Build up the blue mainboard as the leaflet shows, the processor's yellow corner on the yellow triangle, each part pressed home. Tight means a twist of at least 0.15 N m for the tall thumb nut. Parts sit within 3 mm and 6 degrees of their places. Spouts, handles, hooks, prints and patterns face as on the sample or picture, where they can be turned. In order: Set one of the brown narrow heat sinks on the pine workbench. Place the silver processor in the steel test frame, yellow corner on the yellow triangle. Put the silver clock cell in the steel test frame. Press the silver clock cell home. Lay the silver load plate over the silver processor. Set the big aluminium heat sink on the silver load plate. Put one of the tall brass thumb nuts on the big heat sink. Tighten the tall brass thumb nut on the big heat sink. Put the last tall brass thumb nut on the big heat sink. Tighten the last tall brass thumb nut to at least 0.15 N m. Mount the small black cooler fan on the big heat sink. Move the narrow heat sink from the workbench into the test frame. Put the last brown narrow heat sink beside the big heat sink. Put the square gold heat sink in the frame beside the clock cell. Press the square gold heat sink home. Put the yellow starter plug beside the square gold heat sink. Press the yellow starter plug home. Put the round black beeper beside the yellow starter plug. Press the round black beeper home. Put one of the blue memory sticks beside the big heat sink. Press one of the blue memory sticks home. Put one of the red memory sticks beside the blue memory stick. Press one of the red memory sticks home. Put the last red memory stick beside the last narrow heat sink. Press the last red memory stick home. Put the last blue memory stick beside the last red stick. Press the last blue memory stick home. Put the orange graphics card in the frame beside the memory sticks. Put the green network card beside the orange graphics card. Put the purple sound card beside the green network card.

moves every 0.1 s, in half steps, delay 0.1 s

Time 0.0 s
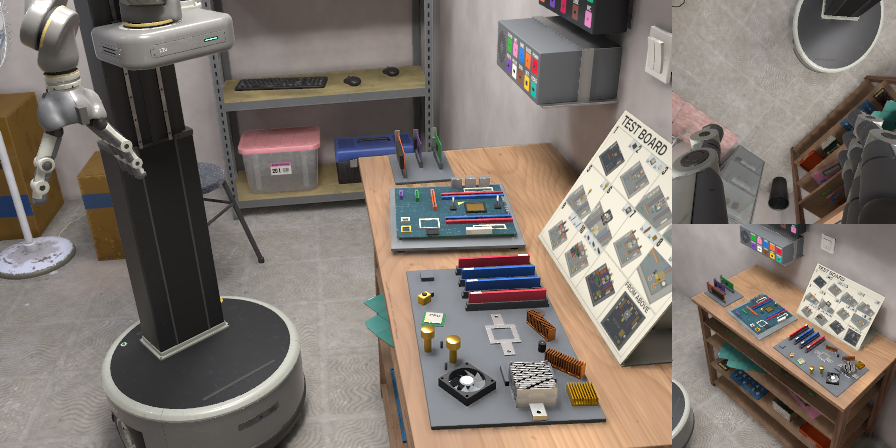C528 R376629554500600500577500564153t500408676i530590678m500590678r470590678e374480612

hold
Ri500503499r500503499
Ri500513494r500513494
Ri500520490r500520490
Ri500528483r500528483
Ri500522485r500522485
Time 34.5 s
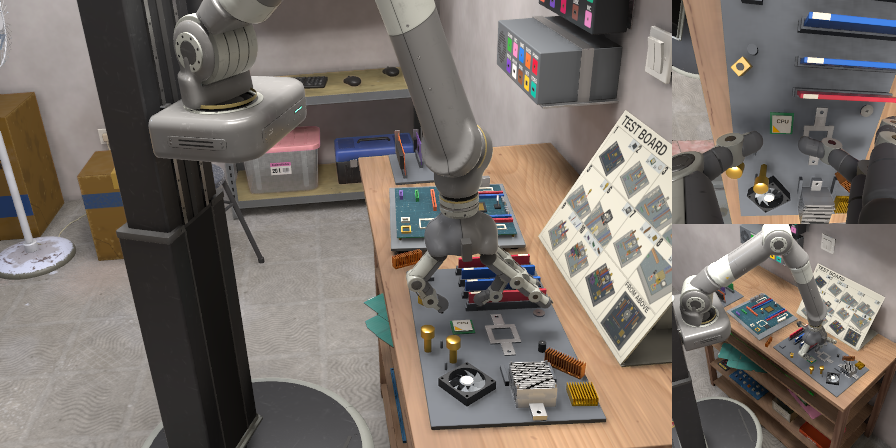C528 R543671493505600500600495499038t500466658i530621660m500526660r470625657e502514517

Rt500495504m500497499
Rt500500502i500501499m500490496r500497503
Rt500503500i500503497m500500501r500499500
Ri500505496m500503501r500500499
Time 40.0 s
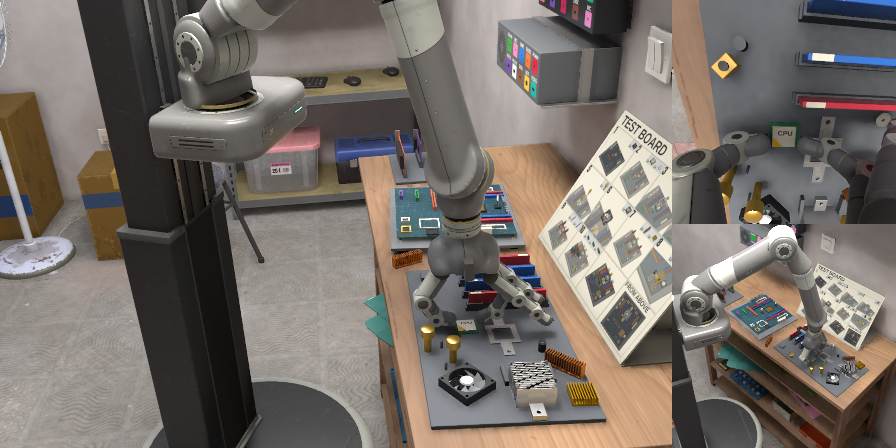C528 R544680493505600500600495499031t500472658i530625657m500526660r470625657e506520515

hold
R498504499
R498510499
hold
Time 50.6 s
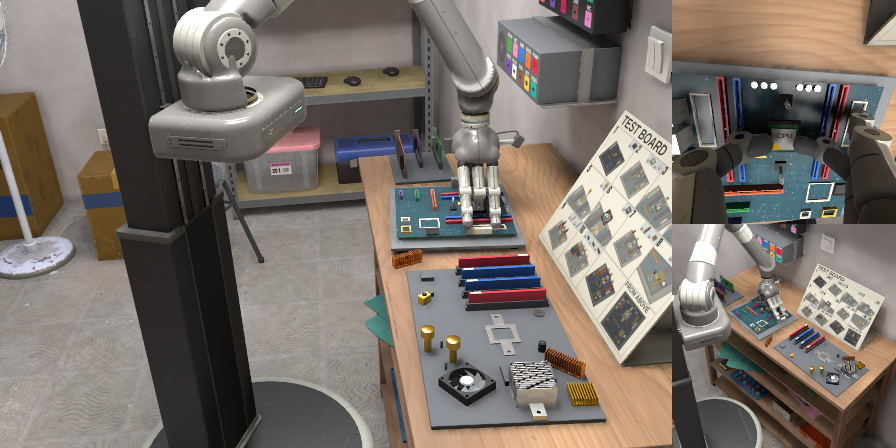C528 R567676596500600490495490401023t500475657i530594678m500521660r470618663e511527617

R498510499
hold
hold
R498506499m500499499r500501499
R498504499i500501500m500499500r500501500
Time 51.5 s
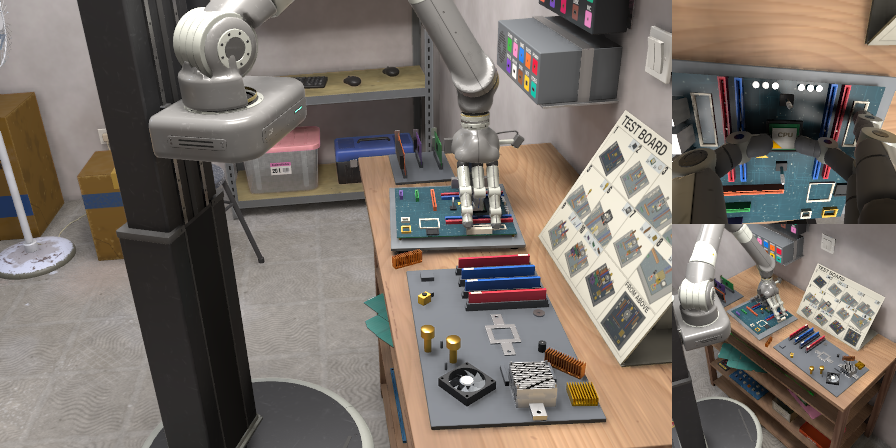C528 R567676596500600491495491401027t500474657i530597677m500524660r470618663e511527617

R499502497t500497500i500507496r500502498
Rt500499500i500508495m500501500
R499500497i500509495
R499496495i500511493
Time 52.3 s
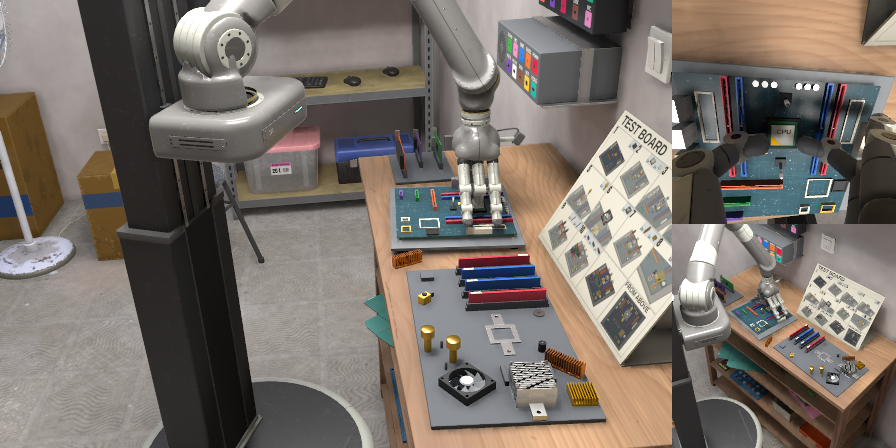C528 R567674596499600492495492400032t500472657i530610669m500526660r470617664e511525616

R500484500r500505496
R500494500i500506495r500505496
Ri500505496r500505495
Ri500505496
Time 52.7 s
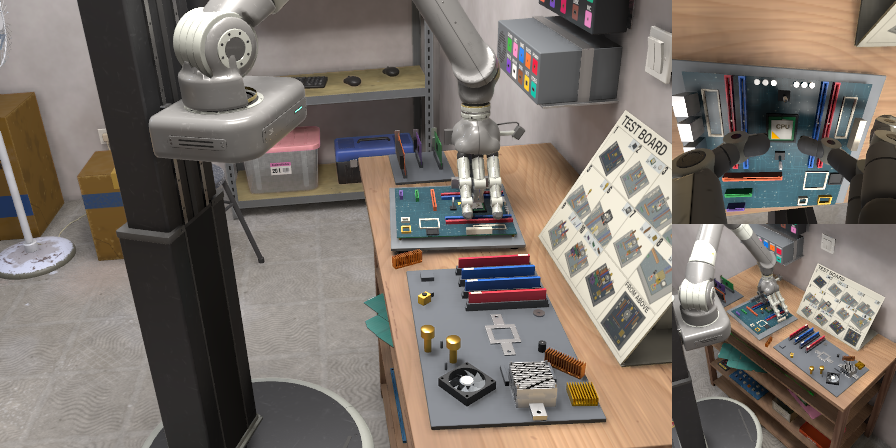C528 R566671596499600492495492400032t500471658i530616664m500526660r470621660e510523616

R500500496500502500500t500504500i500508493m500495500
R502500480500508500500t500505500
R504498458500516500500
R507498430500526500500t500501500i500502498m500498499r500503497
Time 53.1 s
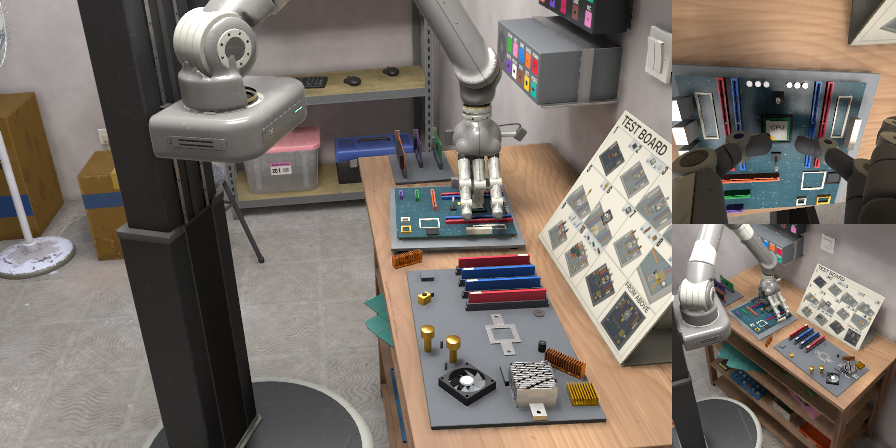C528 R567671593499600492491492401025t500475658i530621660m500522660r470620661e510523615

R511496408500534500500t500501500i500503497m500499500r500505495
R511496399502540501500t500499499i500502498m500497499r500504496
R510496398503540499500t500500499i500501499r500503498
R511496397501540498500t500501500i500505496m500501500r500506495
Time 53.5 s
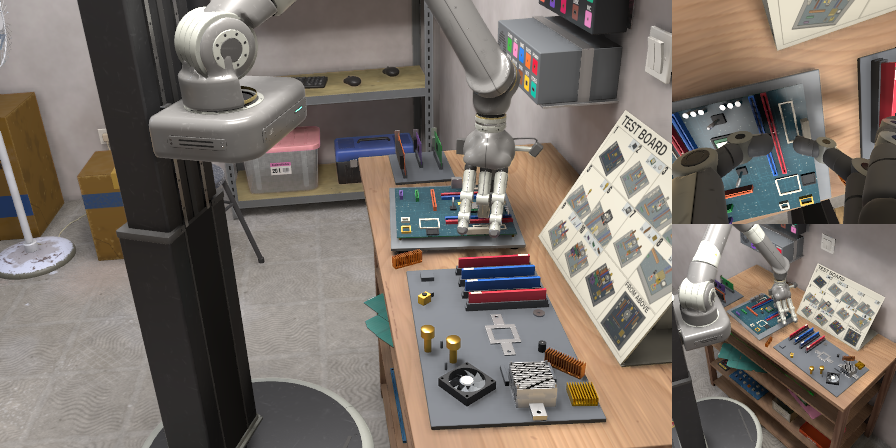C528 R569670570497600493461493408021t500475657i530620661m500520660r470619662e518524604

R511494397500540500500m500501500r500505496
R511494397500540500500i500504496r500504496
R509496396498540499500
R511496397498540499500
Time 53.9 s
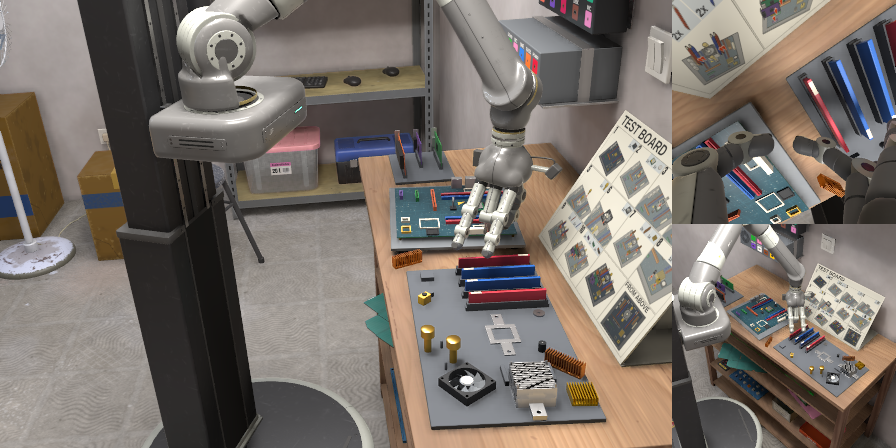C528 R571669550495600495437493423021t500476658i530624657m500521660r470624658e523526596

R510496398500540500500
R511496397500540500500
R511496397500540500500e527534451
R511496397500540500500
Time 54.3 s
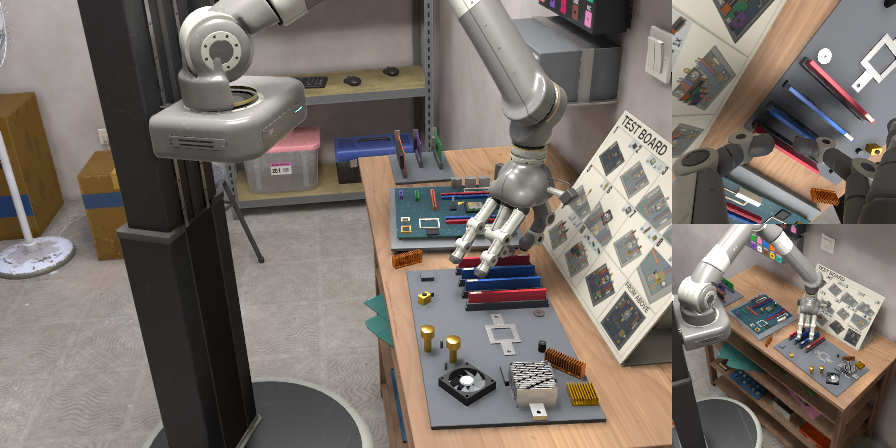C528 R573668526493600496416492446021t500477658i530624657m500521660r470625657e529531585

R510498401498538499500
R509502407498534499500
R506508420501530498500
R505518445501522498500
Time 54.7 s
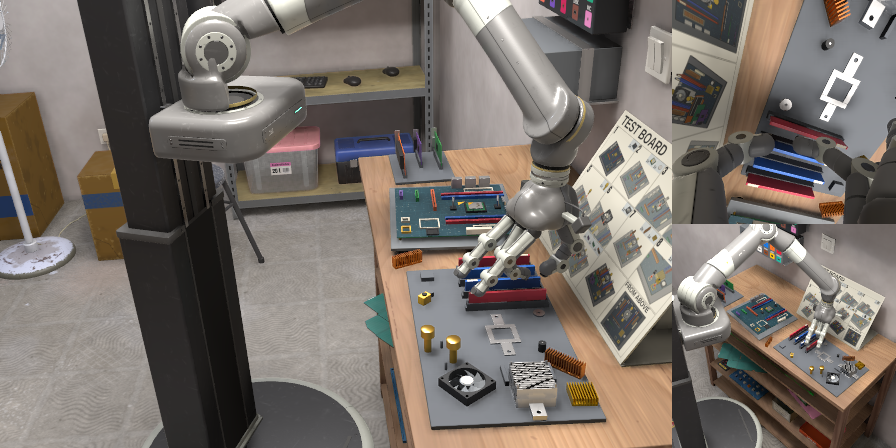C528 R576668505492600498404492472021t500477658i530624657m500521660r470625657e534539573

R502524473498510499500
R501516494498502499500
R500504500
hold
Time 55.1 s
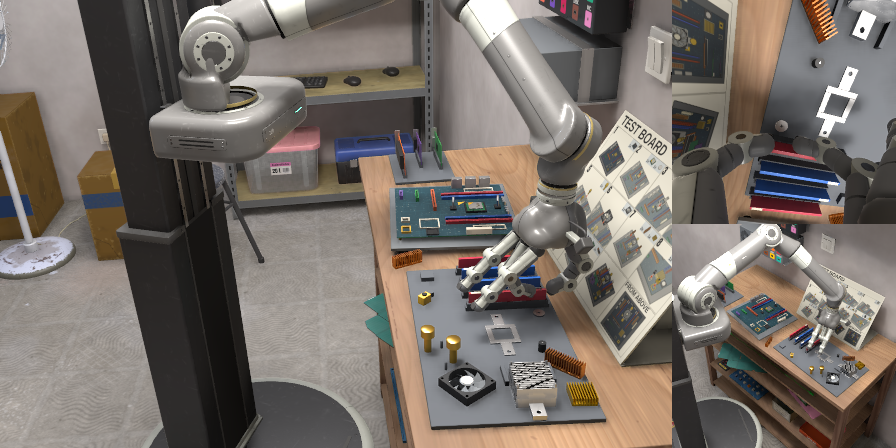C528 R576672500493600499402493479021t500477658i530624657m500521660r470625657e536545567

hold
R500514500
R500528500498502499500
R498538499
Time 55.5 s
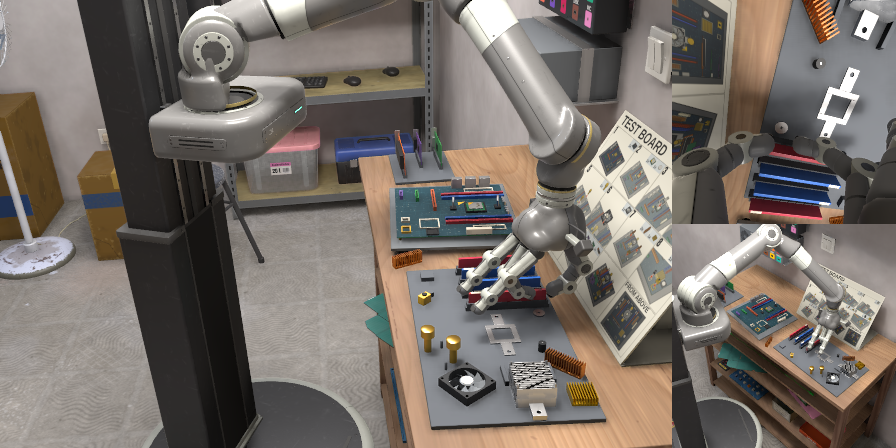C528 R576674499493600499402493479021t500477658i530624657m500521660r470625657e536545566

R500540500
R500530500
R500518500
R500508500
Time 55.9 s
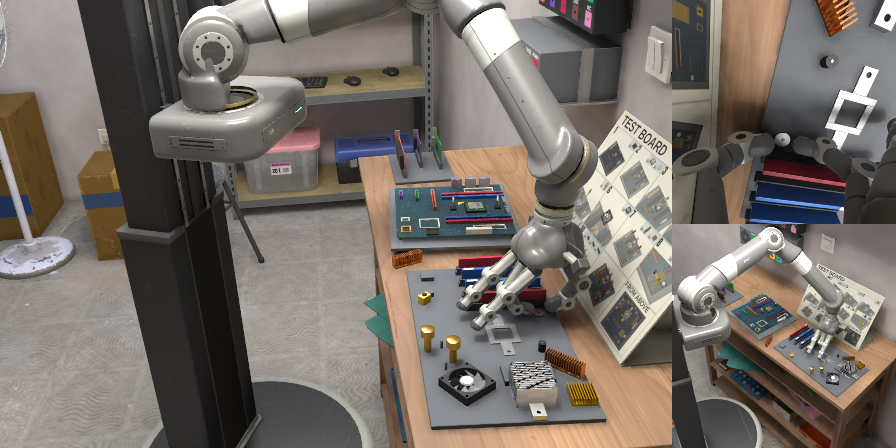C528 R576681499493600498402493480021t500477658i530624657m500521660r470625657e538551565

hold
hold
Rt500505500m500496500
hold
Rm500496500
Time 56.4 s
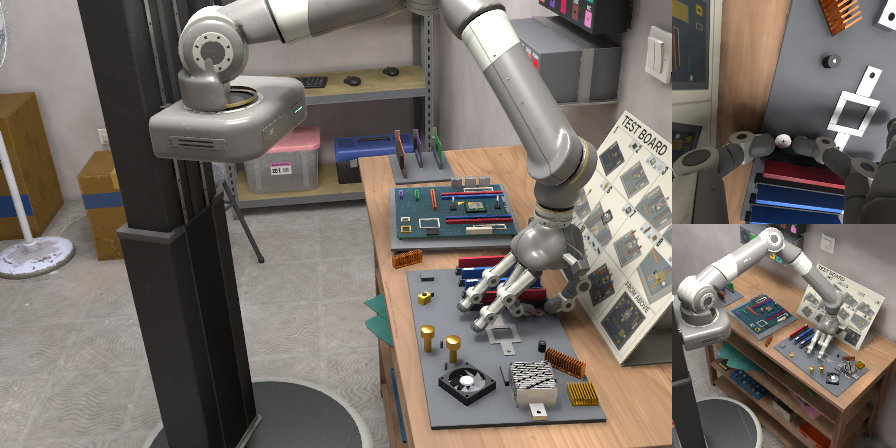C528 R576682499494600498402493480017t500478657i530624657m500519660r470625657e538551565

Rt500503500m500495500
Rt500499501
Rm500499499
Rt500500499i500496503m500498498r500496504
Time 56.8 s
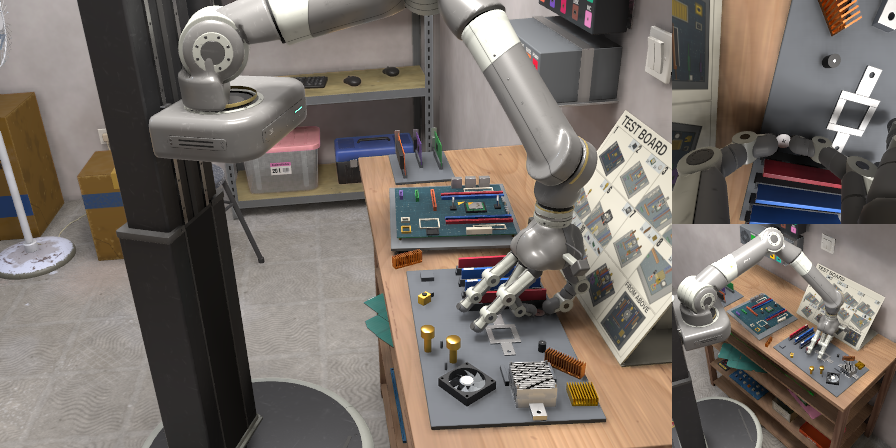C528 R576682499494600498402493480012t500481658i530624657m500516661r470625657e538551565

Ri500494505r500494505
Rt500502500i500494505r500493506
Ri500496504
R498498499i500495504m500498499r500494504
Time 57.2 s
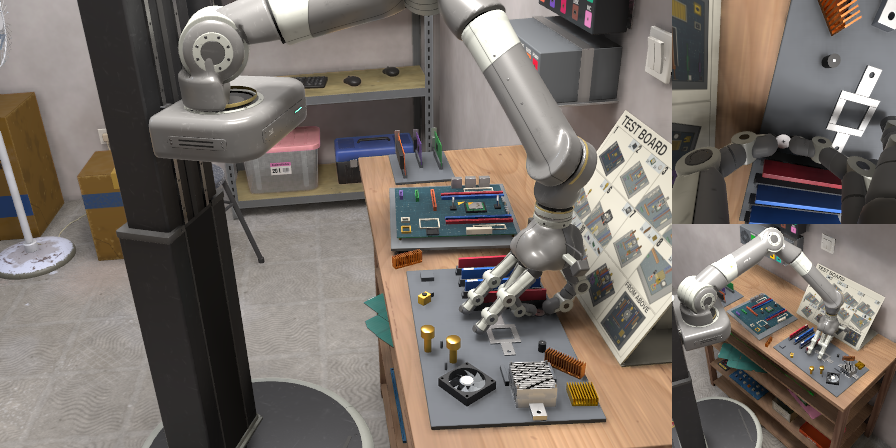C528 R576682499494600498402493480012t500480657i530619662m500516660r470619662e538551565

R498496499t500501500i500495504
R500490500r500496503
R502486501
R500482500
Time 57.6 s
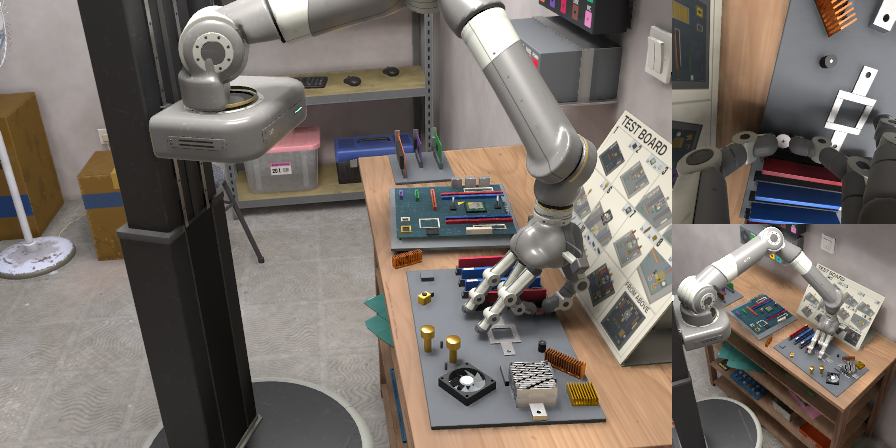C528 R576680499494600498402493480012t500481658i530614665m500516660r470614665e538550565

R500480500
R500482500
R500486500
R500490500
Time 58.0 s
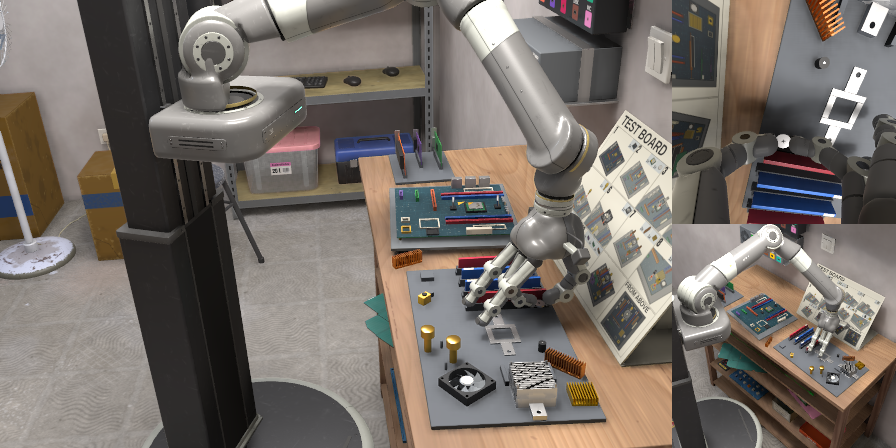C528 R576676499494600498402493480012t500481658i530614666m500516660r470613666e537547566

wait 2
R500500500
hold
R497492505
R492478516
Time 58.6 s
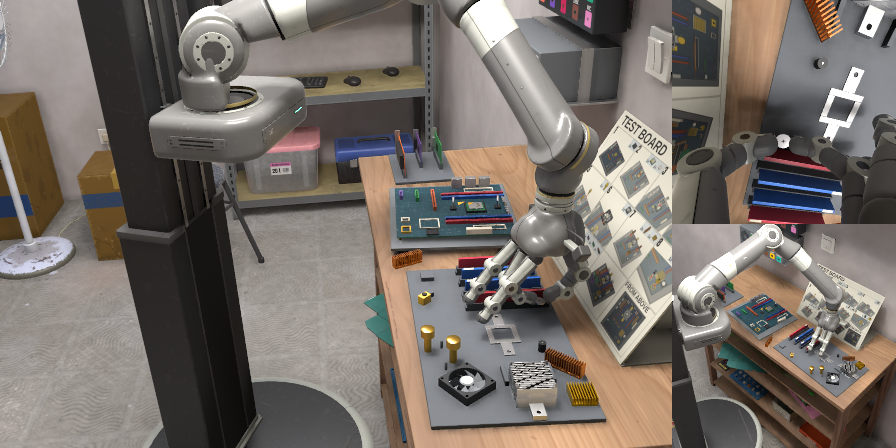C528 R576675499493600498402493480012t500481658i530614666m500516660r470613666e537547566

R484470535
R471474557
R462484575
R457492586
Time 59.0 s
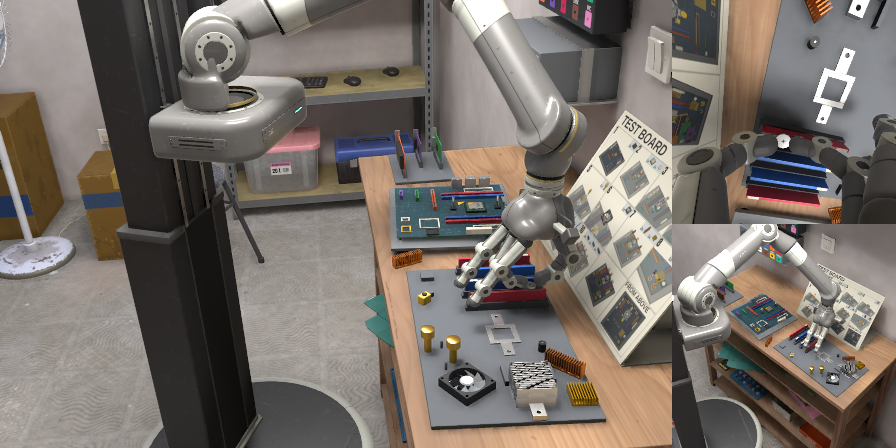C528 R572670507494600498402494480012t500481658i530614666m500516660r470613666e534539573

R454498589
R454498592
R454498592
R453498593501502503500e468476565
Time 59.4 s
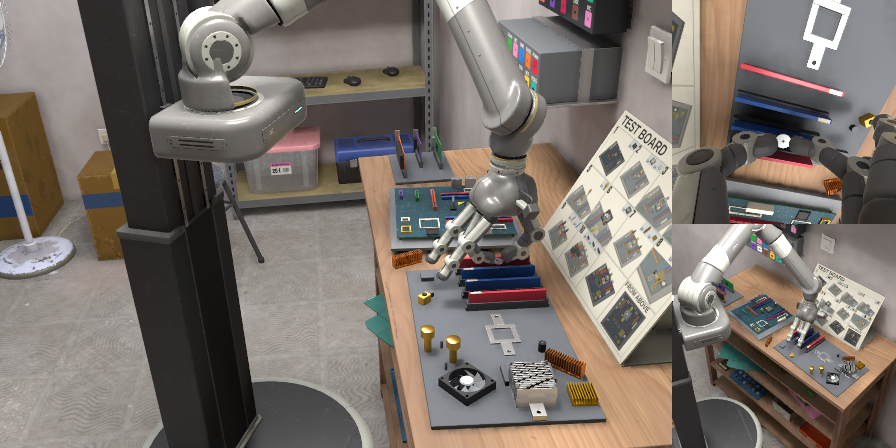C528 R561669529494600498402494480012t500481658i530614666m500516660r470613666e526529590

R454498592e465478566
R454498592e461476558
R453500591502500501500e458476554
R454500589
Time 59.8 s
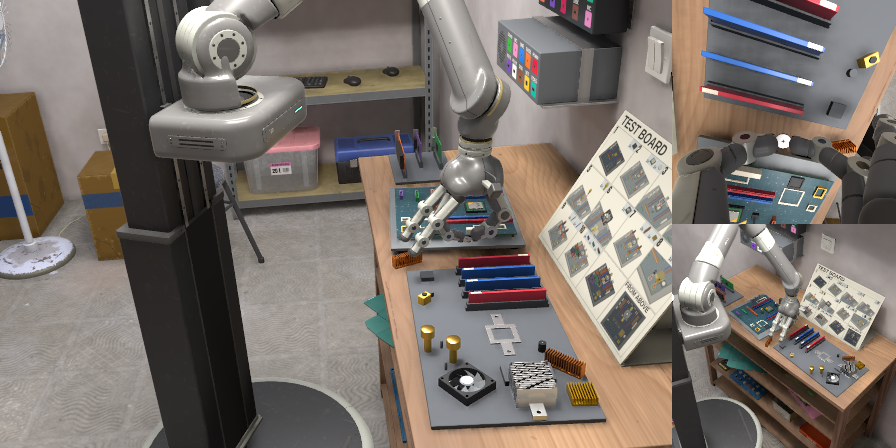C528 R552669548493600498402493481012t500481658i530614666m500516660r470613666e520524601

R459502585
R463508578
R471518557
R484526530
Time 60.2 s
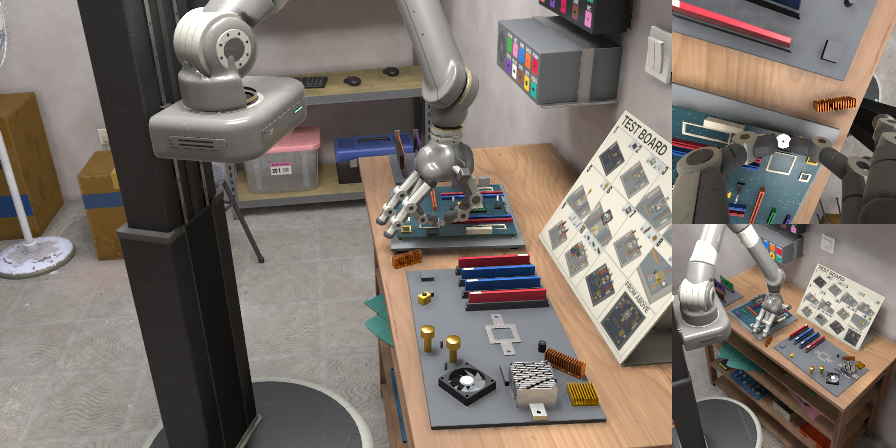C528 R541670568493600498402493481012t500481658i530614666m500516660r470613666e509521614

R494524510
R499512502
R500502500
hold
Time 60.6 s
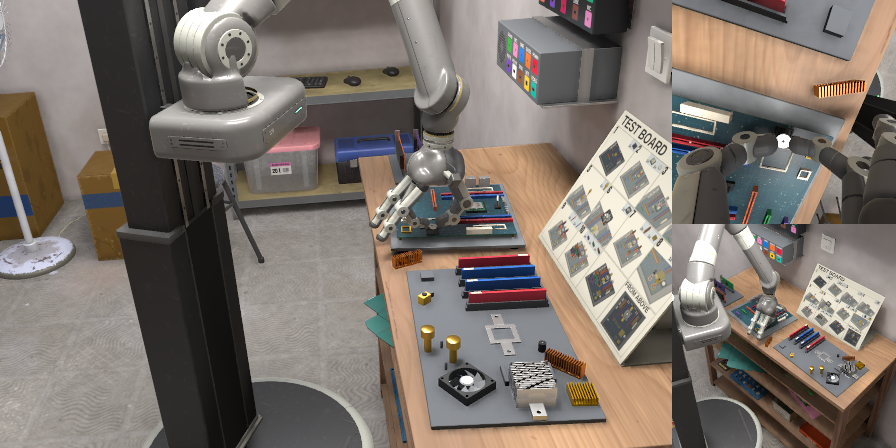C528 R540674571493600498402493481012t500481658i530614666m500516660r470613666e511523615

hold
R501508498
R500514500500502500500
R500510500
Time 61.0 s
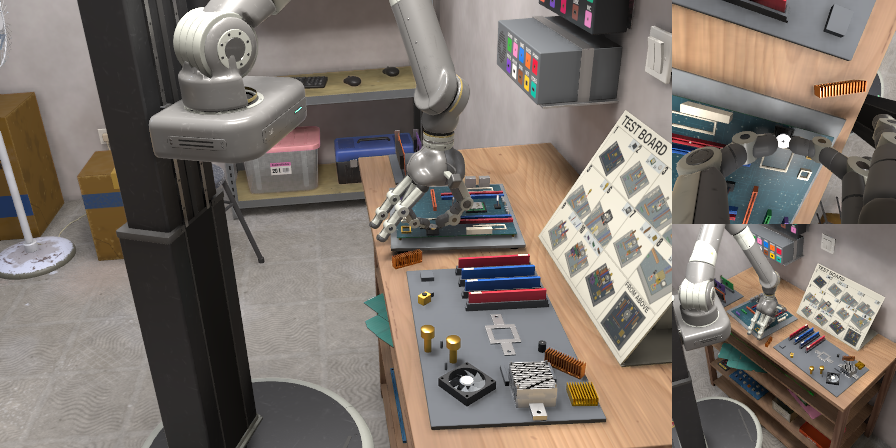C528 R540675571493600499402493481012t500481658i530614666m500516660r470613666e511523614

R500504500
hold
hold
Rm500499500
hold
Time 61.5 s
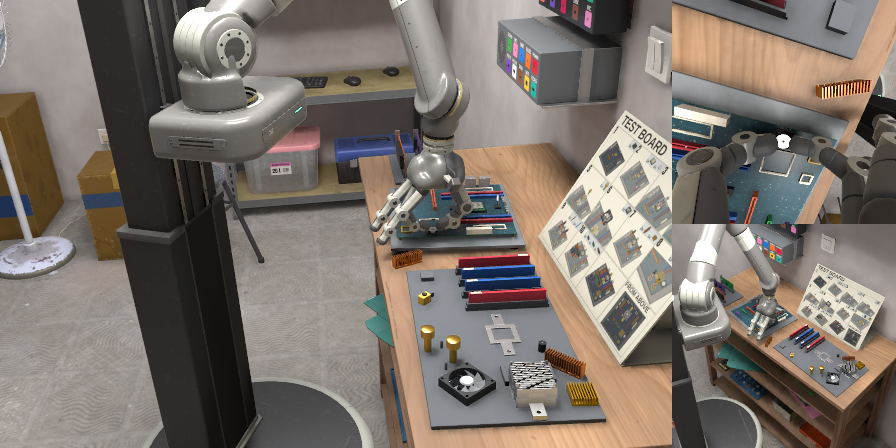C528 R540676571493600499402493482012t500481658i530614666m500516660r470613666e512524614

Rt500499500m500501500
Rt500497500m500502500
Rt500496500m500504500
Ri500504497m500504500r500505497
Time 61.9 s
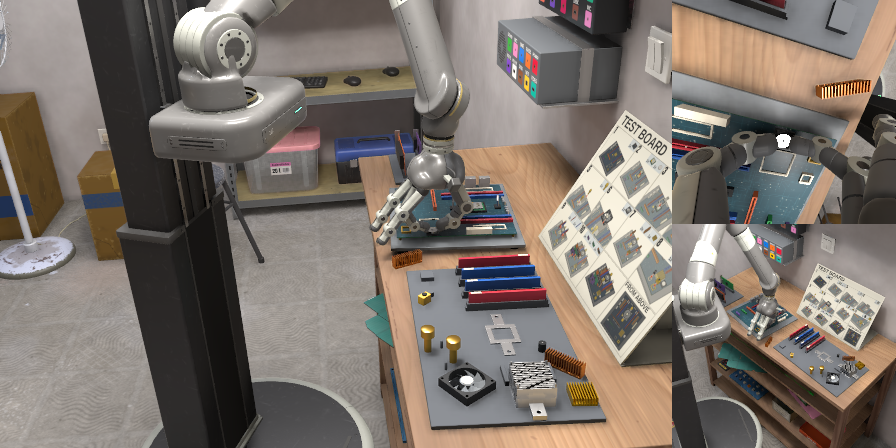C528 R540676571493600499402493482014t500480658i530614666m500516660r470613666e512524614

Ri500508494r500508494
Ri500509493m500502500r500508493
R500498500i500507494r500506495
R496492500r500504496
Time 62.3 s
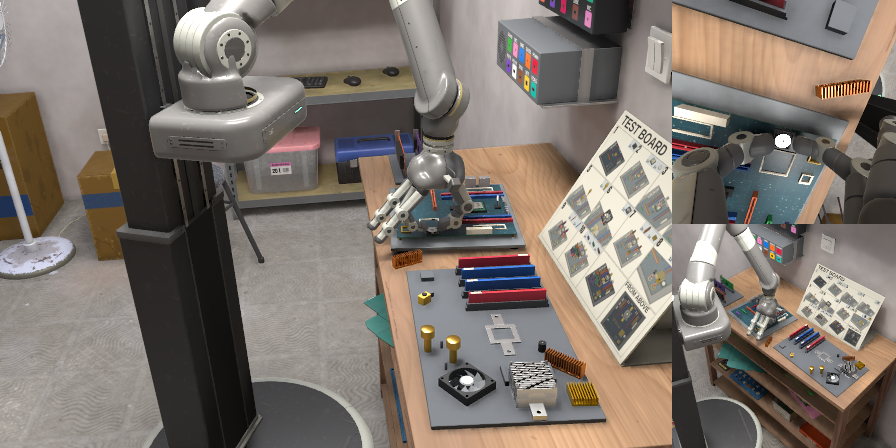C528 R540676571493600499402493482021t500477658i530622660m500520660r470620660e512524614

R491488499r500503498
R485492498i500503497
R478498498501500503500i500504496
R482504499
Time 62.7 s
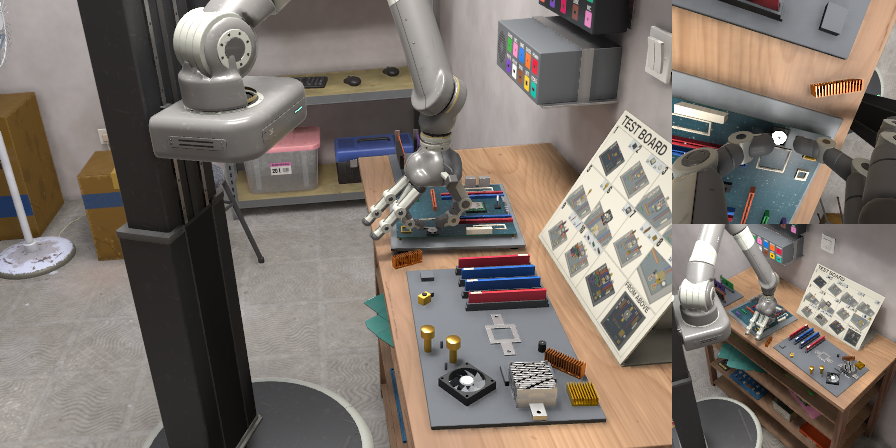C528 R538674571493600499402493482021t500477658i530622660m500521660r470624657e511522614

R488508500
R491512499499500502500i500503497
R497516498
R498524499
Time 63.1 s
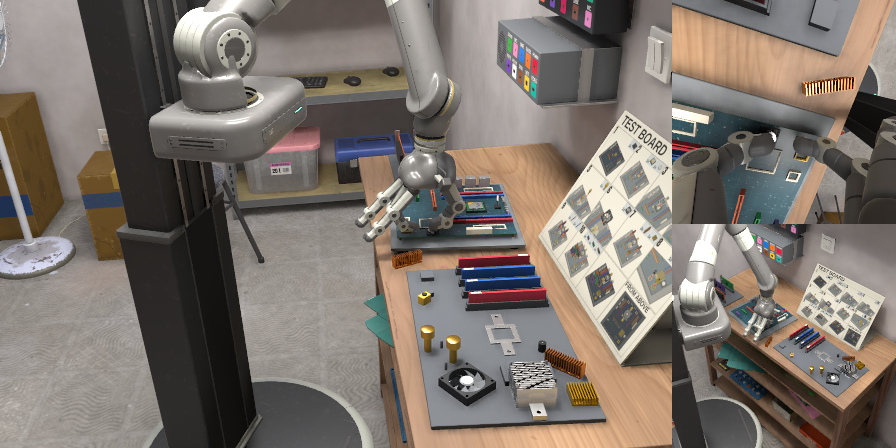C528 R535676571492600499402492482021t500477657i530622660m500521660r470624657e511523614

R497530498
R492534498t500498504i500503497
R490536497t500497507
R488534497t500495510
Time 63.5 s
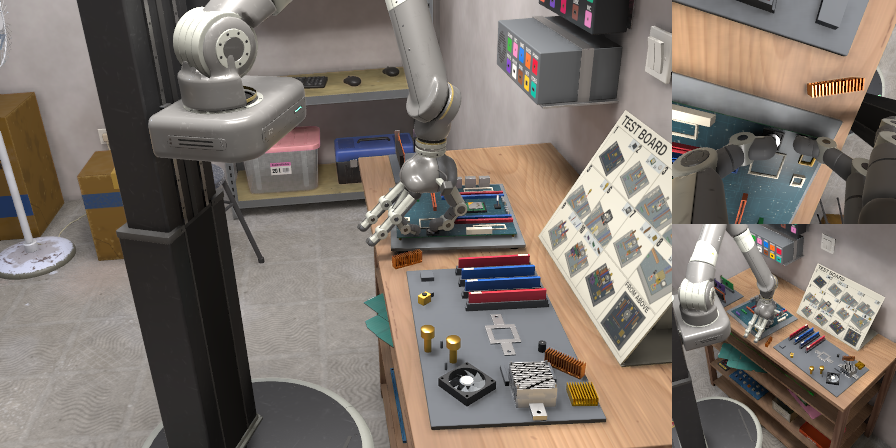C528 R537678571494600499402494482018t500480651i530621661m500521660r470624657e513524613

R486530496t500494512i500503497m500500501
R486518496t500493513
R486502496t500492514i500503497
R489492496t500492513i500503497
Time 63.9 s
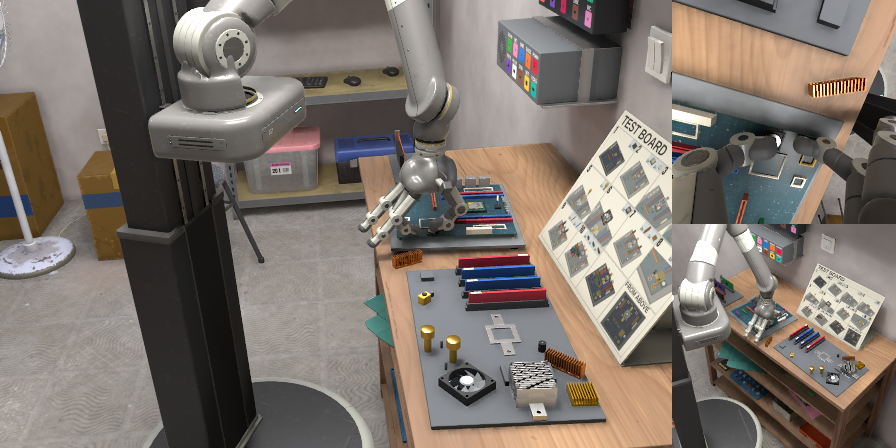C528 R537677571494600499402494482018t500480652i530619662m500521660r470624657e512523613

R492484498t500492510i500503497
R498480499i500503497
R501478498t500496503i500503497
R500480500t500503495i500504496
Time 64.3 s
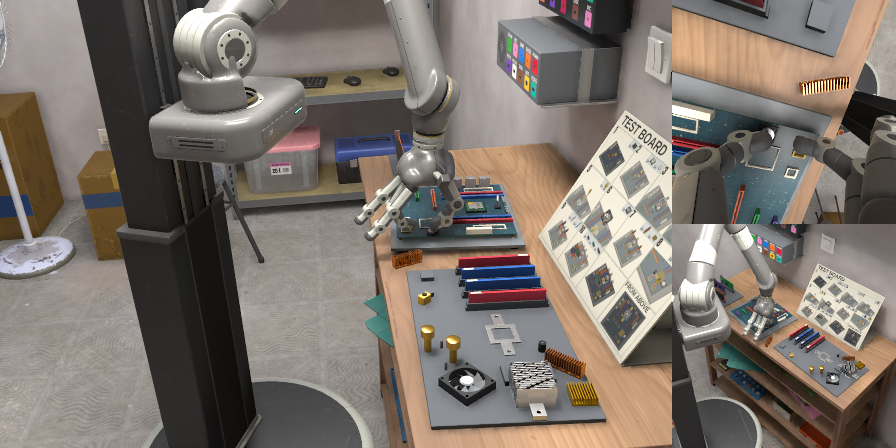C528 R535673570492600499402492482026t500472665i530617664m500521660r470624657e509521614

R500484500t500505493
Ri500506495
R500498500
Rt500501498
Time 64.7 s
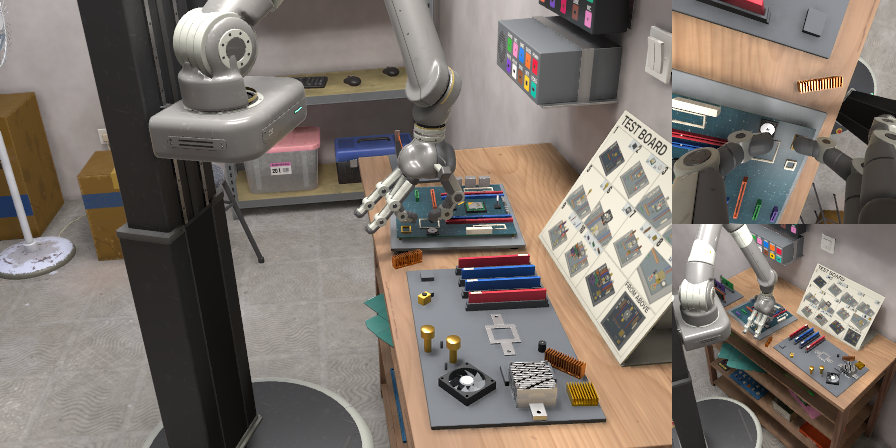C528 R535670570491600498402491482022t500476660i530616665m500521660r470624657e507518614

Ri500505496
R501500498500498500500t500496499i500505496m500505500
R504500486500486500500t500487501i500505496m500513500
R509500470500472500500t500487501i500505496m500513500
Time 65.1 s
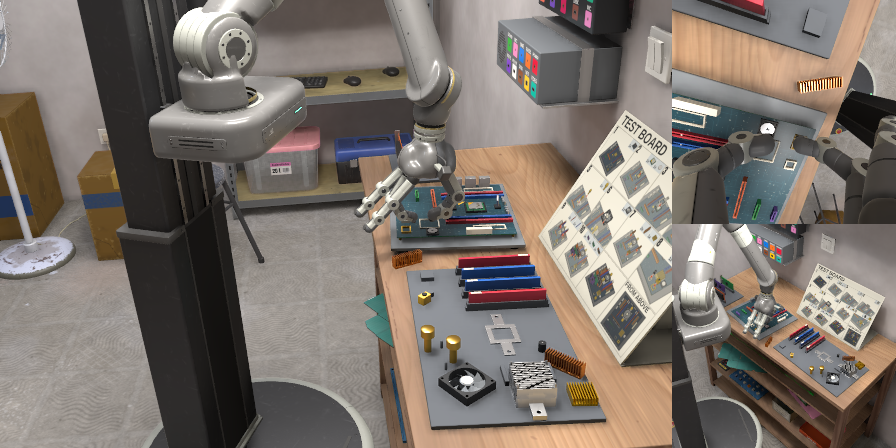C528 R535670570491600498402491481022t500476658i530620661m500522660r470624657e507518614

R513498452501454498500
R515498439501438498500
R518498431501430498500
R519498430501428498500t500499500i500502498
